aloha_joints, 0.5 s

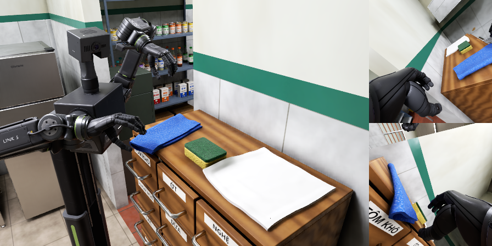R joints 79 127 -51 137 90 -18 7, 384 -390 37, 80 -8 -59, 58 34 74, 46, tips 12 10 105, 18 69 105, 3 69 106, -11 69 102, -23 71 92. L joints 154 16 -94 100 -78 73 -107, 383 -81 118, 30 -9 -95, -91 29 -31, 40, tips 12 -13 104, 17 -66 105, 3 -66 105, -11 -66 102, -23 -68 92. Torso joints 945. Camera 636 -974 382, -18 88 -44, 98 19 -2
[2.695, 0.272, -1.639, 1.743, -1.370, 1.272, -1.864, 0.49, 0.012, -0.013, 0.104, 0.017, -0.066, 0.105, 0.003, -0.066, 0.105, -0.011, -0.066, 0.102, -0.023, -0.068, 0.092, 1.373, 2.210, -0.895, 2.388, 1.576, -0.313, 0.124, 0.57, 0.012, 0.010, 0.105, 0.018, 0.069, 0.105, 0.003, 0.069, 0.106, -0.011, 0.069, 0.102, -0.023, 0.071, 0.092, 0.945]

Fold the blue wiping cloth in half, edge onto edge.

[2.696, 0.275, -1.639, 1.747, -1.370, 1.272, -1.862, 0.50, 0.012, -0.013, 0.104, 0.017, -0.065, 0.105, 0.003, -0.065, 0.105, -0.011, -0.066, 0.102, -0.023, -0.068, 0.092, 1.970, 2.150, -1.458, 2.322, 2.159, -0.425, -0.923, 0.58, 0.013, 0.009, 0.105, 0.018, 0.069, 0.105, 0.003, 0.069, 0.106, -0.011, 0.069, 0.102, -0.023, 0.071, 0.092, 0.945]
